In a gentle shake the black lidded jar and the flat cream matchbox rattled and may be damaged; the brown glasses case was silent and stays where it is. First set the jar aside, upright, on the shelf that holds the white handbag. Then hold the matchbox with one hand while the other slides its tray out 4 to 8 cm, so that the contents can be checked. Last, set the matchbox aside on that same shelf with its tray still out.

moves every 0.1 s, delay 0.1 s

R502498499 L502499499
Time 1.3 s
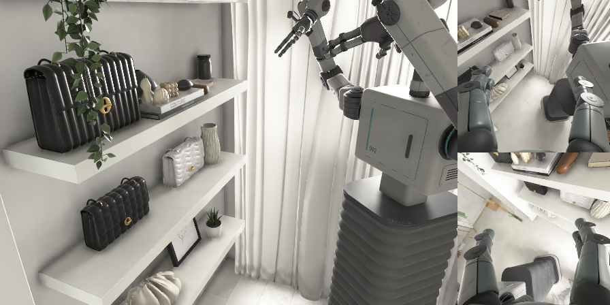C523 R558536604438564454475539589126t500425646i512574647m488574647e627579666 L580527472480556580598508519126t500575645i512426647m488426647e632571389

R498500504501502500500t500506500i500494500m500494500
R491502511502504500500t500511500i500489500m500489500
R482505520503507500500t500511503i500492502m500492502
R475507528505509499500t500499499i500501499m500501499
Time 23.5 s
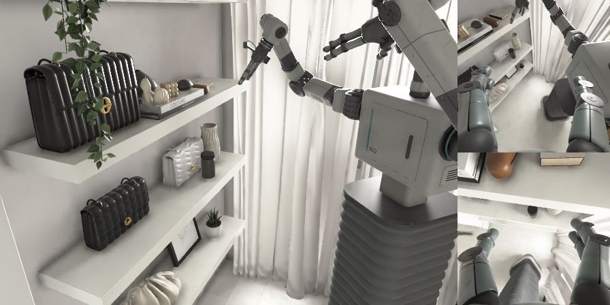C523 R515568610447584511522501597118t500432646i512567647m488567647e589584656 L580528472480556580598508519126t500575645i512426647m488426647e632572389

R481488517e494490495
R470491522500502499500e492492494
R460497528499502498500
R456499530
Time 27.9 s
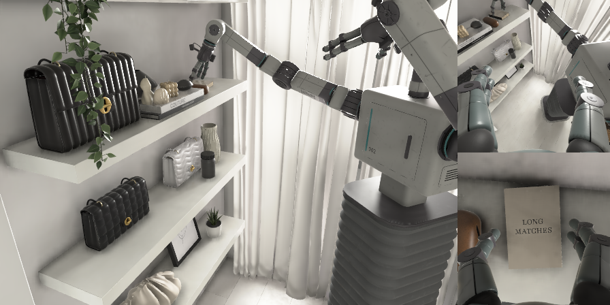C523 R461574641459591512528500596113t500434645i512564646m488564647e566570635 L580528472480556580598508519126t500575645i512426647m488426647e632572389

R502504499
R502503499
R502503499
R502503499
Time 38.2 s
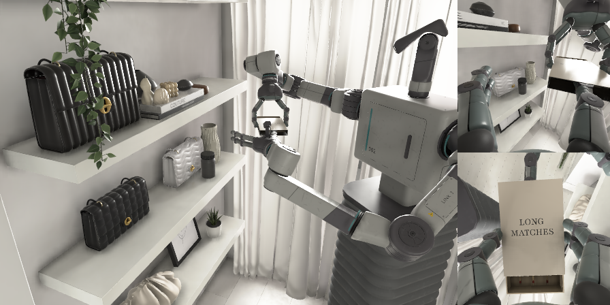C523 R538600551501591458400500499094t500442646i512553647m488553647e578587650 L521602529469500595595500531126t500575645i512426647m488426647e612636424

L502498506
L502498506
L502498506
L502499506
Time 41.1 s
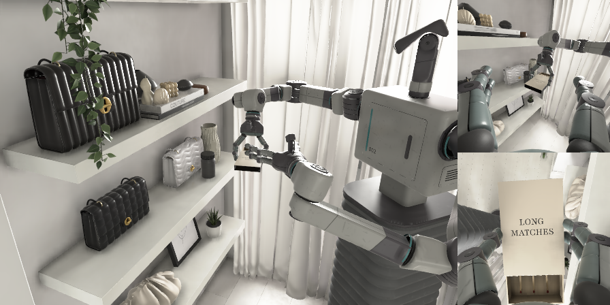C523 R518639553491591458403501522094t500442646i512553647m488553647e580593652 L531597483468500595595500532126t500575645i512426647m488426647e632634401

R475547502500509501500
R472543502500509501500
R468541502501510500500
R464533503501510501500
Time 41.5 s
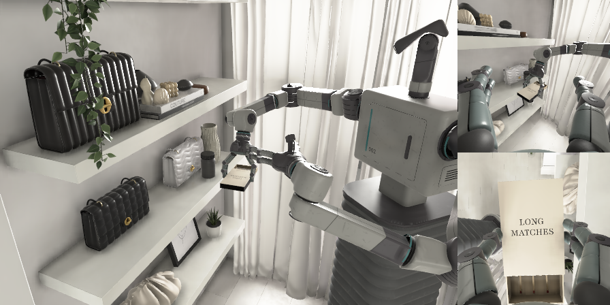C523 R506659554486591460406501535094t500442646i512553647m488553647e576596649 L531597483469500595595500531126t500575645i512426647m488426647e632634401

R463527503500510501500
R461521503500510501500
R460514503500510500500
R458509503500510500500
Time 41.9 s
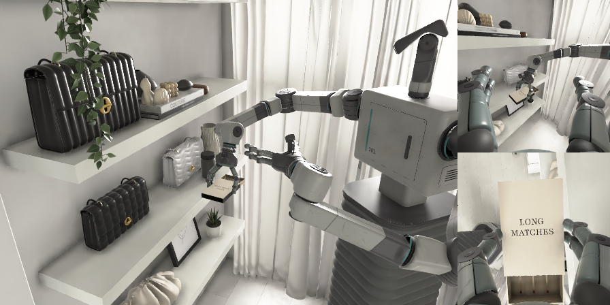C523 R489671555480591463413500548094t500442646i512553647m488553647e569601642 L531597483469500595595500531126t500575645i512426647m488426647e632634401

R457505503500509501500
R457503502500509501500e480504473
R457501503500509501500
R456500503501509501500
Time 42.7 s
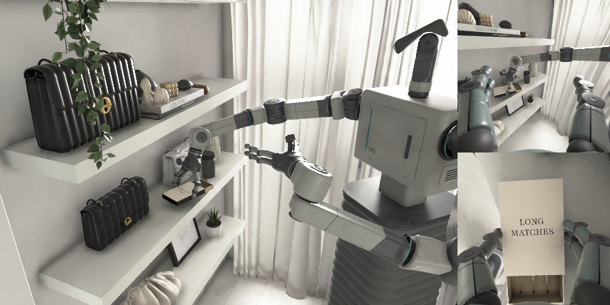C523 R450676559471591469428501570094t500442646i512553647m488553647e553607617 L531597483469500595595500531126t500575645i512426647m488426647e632634401

R468502502501507501500
R479505501500505501500
R490509500
R498508500
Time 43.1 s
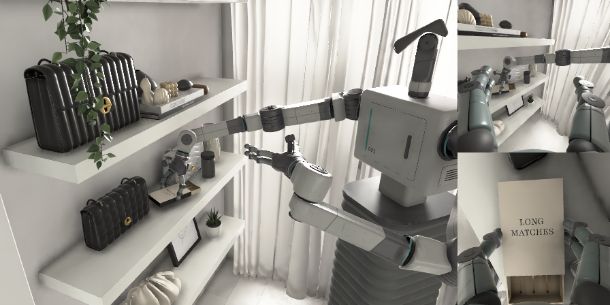C523 R437679560469591472434501576094t500442646i512553647m488553647e547609596 L531597483469500595595500531126t500575645i512426647m488426647e632634401

R502502500501501501500
hold
hold
hold
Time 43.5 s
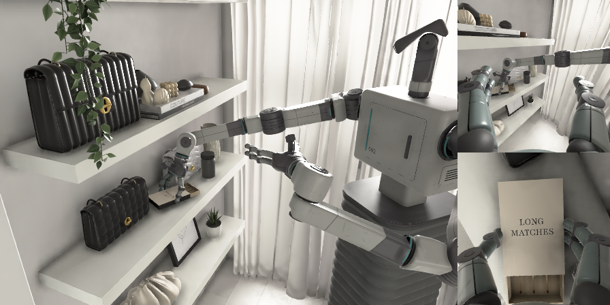C523 R436681560468591473435500576094t500442646i512553647m488553647e547610592 L531597483469500595595500531126t500575645i512426647m488426647e632634401

hold
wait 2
R504496499
hold
R503497500
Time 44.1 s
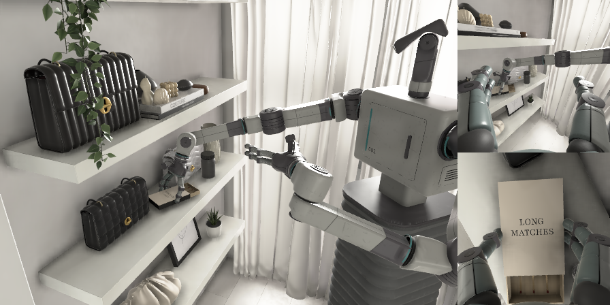C523 R436680560468591473435500576094t500442646i512553647m488553647e547610593 L531597483469500595595500531126t500575645i512426647m488426647e632634401

hold
hold
R503500499
R503502500
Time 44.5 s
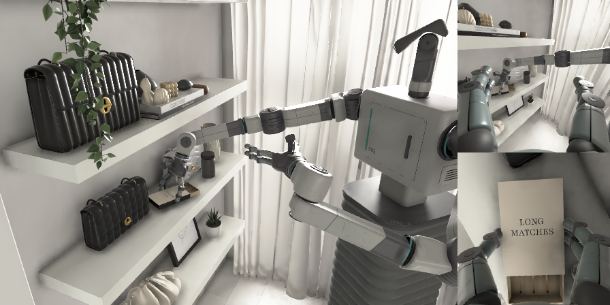C523 R436680560468591473435500576094t500442646i512553647m488553647e547610592 L531597483469500595595500531126t500575645i512426647m488426647e632634401

R504504500
R503504500
R503503500
R504497500
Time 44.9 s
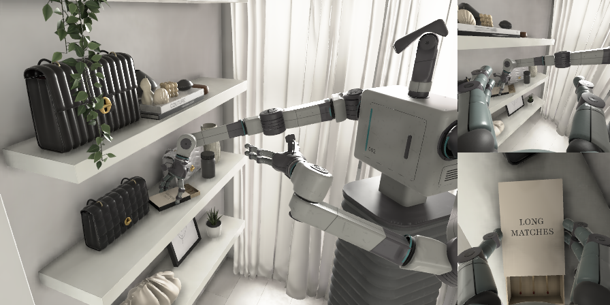C523 R436682560468591473435500576094t500442646i512553647m488553646e547611591 L531597483469500595595500531126t500575645i512426647m488426647e632634401

R504497500
hold
hold
hold
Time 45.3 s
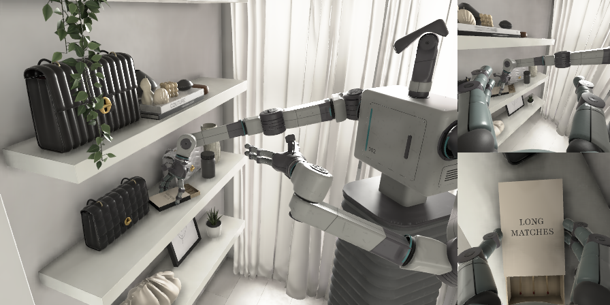C523 R436682560468591473435500576094t500442646i512553647m488553646e547611591 L531597483469500595595500531126t500575645i512426647m488426647e632634401

hold
Rt500512501i500490501m500492500
Rt500505500i500496500m500497500
Rt500499500i500501500m500501500
Rt500499500i500501500m500501500
Rt500499500i500502500m500502500
Rt500498500i500502500m500502500
Rt500496500i500505500m500506500
Rt500491500i500510500m500510500
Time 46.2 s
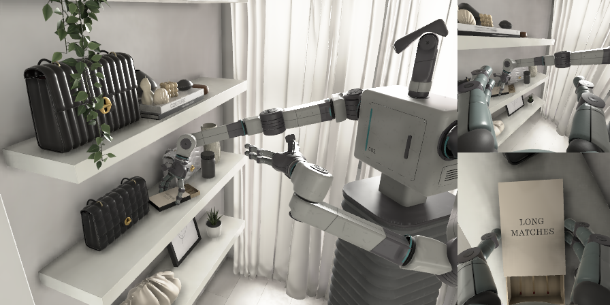C523 R436682560468591473435500576100t500439645i512556647m488556646e547611591 L531597483469500595595500531126t500575645i512426647m488426647e632634401

Rt500494500i500510500m500509500
Ri500506500m500506500
hold
hold
hold
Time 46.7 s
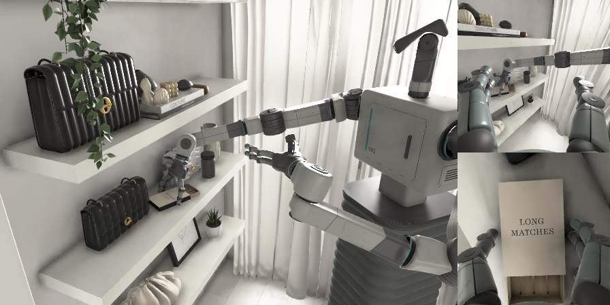C523 R436682560468591473435500576118t500432645i512566647m488567646e547611591 L531597483469500595595500531126t500575645i512426647m488426647e632634401

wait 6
R504498500
hold
hold
hold
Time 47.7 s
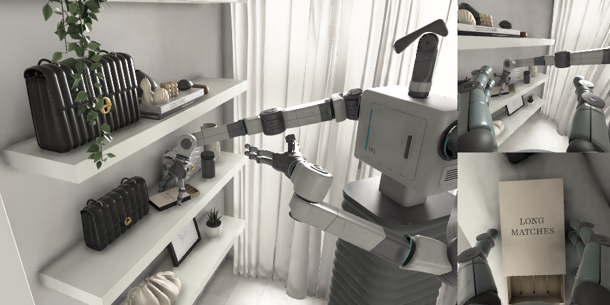C523 R437682560468591473435500576118t500432645i512566647m488567646e547611592 L531597483469500595595500531126t500575645i512426647m488426647e632634401

R503488500
R504479500t500498500i500502500m500502500
R510474498t500493500i500508500m500507500
R519476496
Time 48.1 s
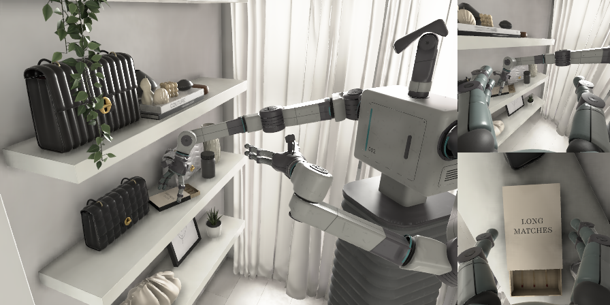C523 R437677560468591473435500576120t500431645i512568647m488568646e547609595 L531597483469500595595500531126t500575645i512426647m488426647e632634401

R532484495
R542491492
R548494490
R551493488
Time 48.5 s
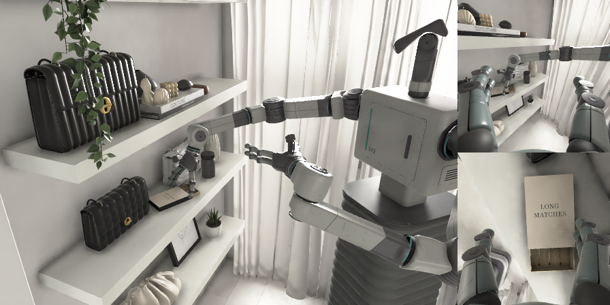C523 R451672557467591473435499576126t500425645i512574647m488574646e552605614 L531597484469500595595500531126t500575645i512426647m488426647e632634401

R552493487
R553494487
R553494488
R552494488
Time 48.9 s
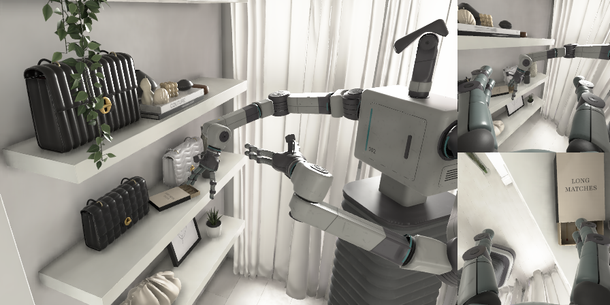C523 R472670552467590473436499576126t500425645i512574647m488574646e559601630 L531597483469500595595500531126t500575645i512426647m488426647e632634401

R552494488
R551494489
R547495489
R539495491
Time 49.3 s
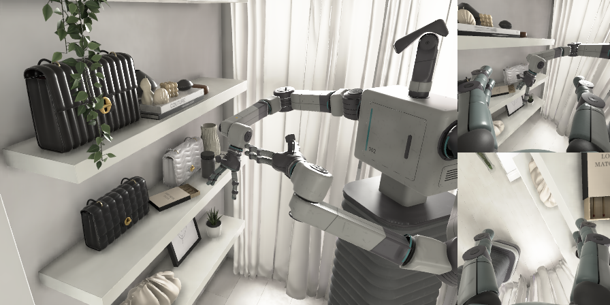C523 R494668548467590473435499576126t500425645i512574647m488574646e566599639 L531597483469500595595500531126t500575645i512426647m488426647e632634401

R531496493
R523497495
R513498497
hold
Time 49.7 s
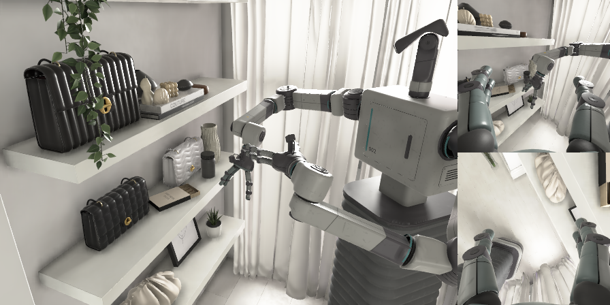C523 R506667545467591473435500576126t500425645i512574647m488574646e569598642 L531597483469500595595500531126t500575645i512426647m488426647e632634401

hold
hold
hold
R501499499
R500499499
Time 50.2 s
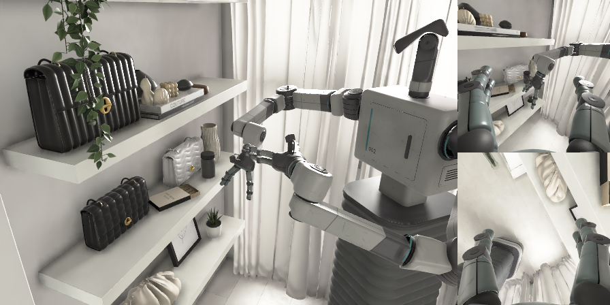C523 R506667545468591473435500576126t500425645i512574647m488574646e570598642 L531597483469500595595500531126t500575645i512426647m488426647e632634401

hold
hold
hold
hold
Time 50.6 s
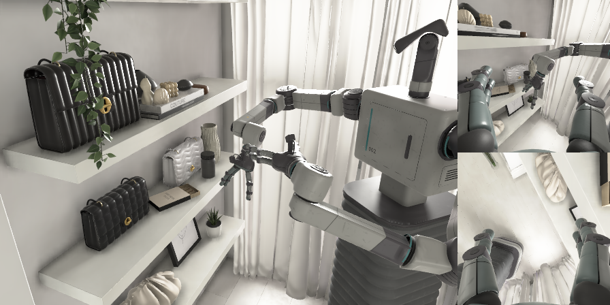C523 R505667545468591473435500576126t500425645i512574647m488574646e569598642 L531597483469500595595500531126t500575645i512426647m488426647e632634401

hold
hold
hold
hold
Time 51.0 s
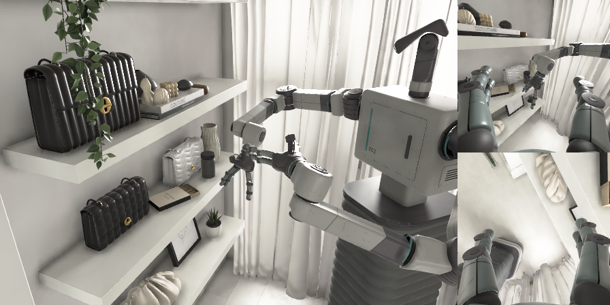C523 R505667545468591473435500576126t500425645i512574647m488574646e569598642 L531597483469500595595500531126t500575645i512426647m488426647e632634401

hold
hold
hold
hold
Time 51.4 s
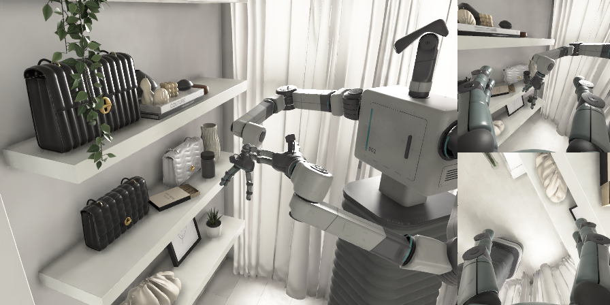C523 R505667545468591473435500576126t500425645i512574647m488574646e569598642 L531597483469500595595500531126t500575645i512426647m488426647e632634401

done
